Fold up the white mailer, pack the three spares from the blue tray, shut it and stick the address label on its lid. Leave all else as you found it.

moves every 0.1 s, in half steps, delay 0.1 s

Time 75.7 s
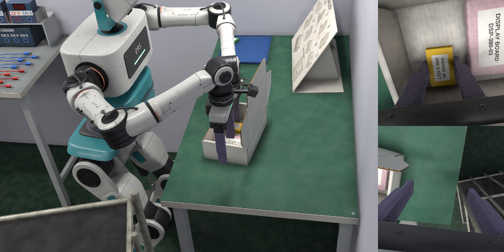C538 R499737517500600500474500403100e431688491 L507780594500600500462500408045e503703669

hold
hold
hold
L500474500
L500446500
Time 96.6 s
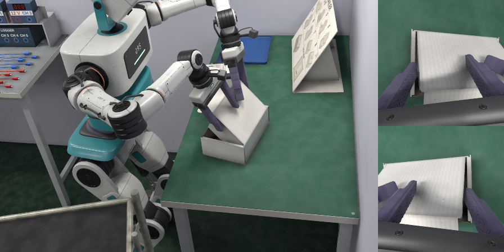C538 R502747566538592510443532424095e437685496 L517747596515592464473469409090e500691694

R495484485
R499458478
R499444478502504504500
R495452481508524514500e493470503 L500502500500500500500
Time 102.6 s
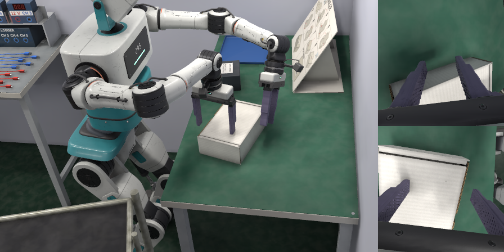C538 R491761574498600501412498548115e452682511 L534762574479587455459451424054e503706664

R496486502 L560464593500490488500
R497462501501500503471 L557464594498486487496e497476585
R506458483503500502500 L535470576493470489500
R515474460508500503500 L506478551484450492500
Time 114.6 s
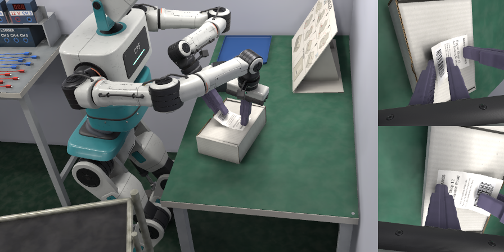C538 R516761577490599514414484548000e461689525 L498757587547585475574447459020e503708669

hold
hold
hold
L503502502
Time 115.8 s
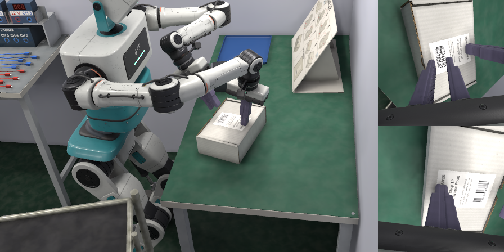C538 R516761577490599514414484548000e461690525 L492751591546585474574447459020e503702670

R489480507499500497500 L553466589512500522500
R477480514498500496500 L563468588511500521514
R465496518496498495500 L571470586510500518500
R459514521497498493500 L578472586511500516503
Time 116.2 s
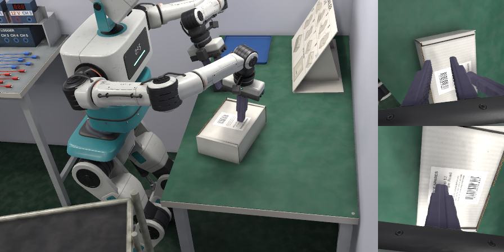C538 R512758579492599512414487548000e460687524 L504743611531593481581463455034e501699692

R469528516497500493500 L579474585509498515500
R487532506 L579474585510498514503
R497522501 L581474586510500514500
R497514501500500500500 L576476578509500512500
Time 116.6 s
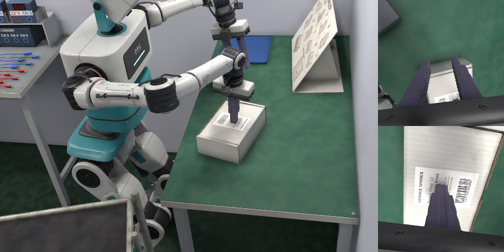C538 R507762582496599510413492548000e458687521 L521736630520597488585477453040e496697706

R491492504498500499500 L548486548505500508500
R483472508498500496500
R468478518496500491500
R455502524495500490500
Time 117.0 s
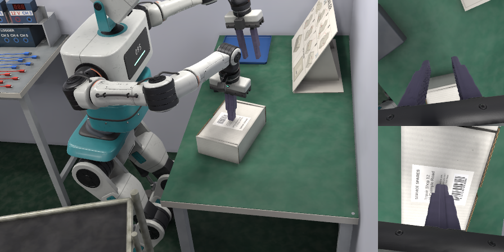C538 R505758583499600508413495549000e458684520 L529734639515598491586483452040e494696709

R465528518497500493500e498492499
R485538509
R496526502500500500500
R497512501
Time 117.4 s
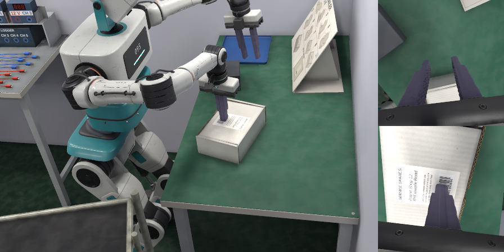C538 R499762587505600506413501549000e457682520 L529734638515598491586482452040e494696709

R495476492501492503500
R490438478500482500511
R483426447500458496500 L500498500
R472440417499432494521
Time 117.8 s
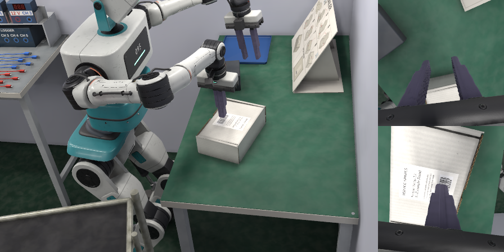C538 R497754583505600506408502539000e455680517 L529734639515598491586482452040e494696709

R468452400499420494500
R469454398497418493530
R466456399496418495500
R466456399496416495510e425506442
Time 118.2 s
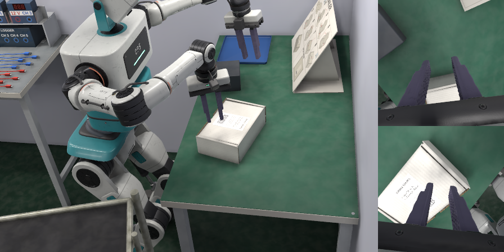C538 R491744565506600508401507489030e440679501 L529734638515598491586482452040e494696709

R468456400497416493500e424508448
R469458406497424493500e431508460
R480474441497452498500
R494492480
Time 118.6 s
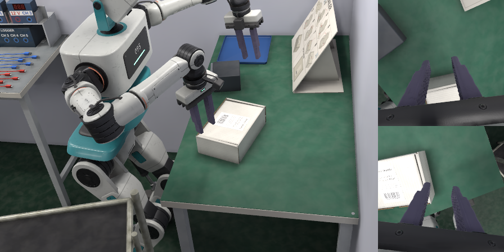C538 R484734542506599510428511431040e424681489 L529734638515598491586482452040e494696710

R501500498499498502500
hold
hold
hold
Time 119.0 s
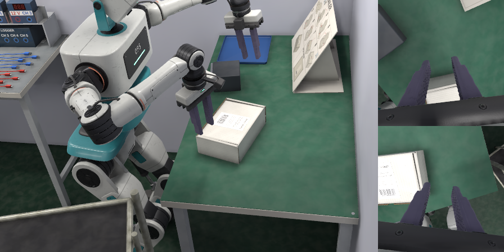C538 R483734541505599509431510429040e422681488 L529734639515598491586482452040e494696709

hold
L498500499
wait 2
L499500502
hold
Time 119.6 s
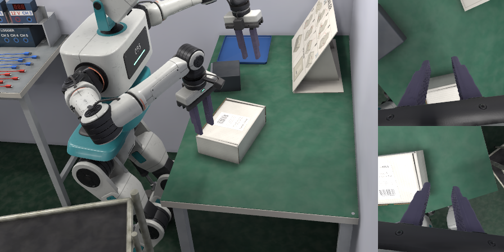C538 R483734541505599509431510429040e422681488 L529734638515598491586482452040e494696709

hold
hold
hold
hold
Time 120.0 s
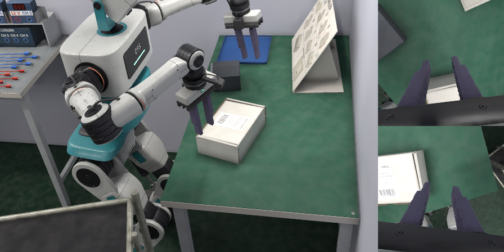C538 R483734541505599509431510429040e422681489 L529734639515598491586482452040e494696710

hold
hold
hold
hold
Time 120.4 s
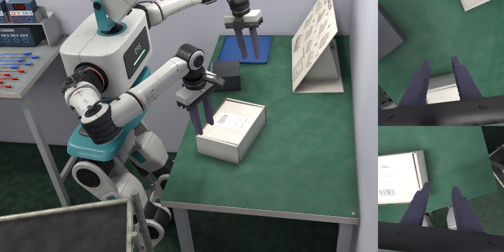C538 R483734541505599509431510429040e422681489 L529734639515598491586482452040e494696710

done
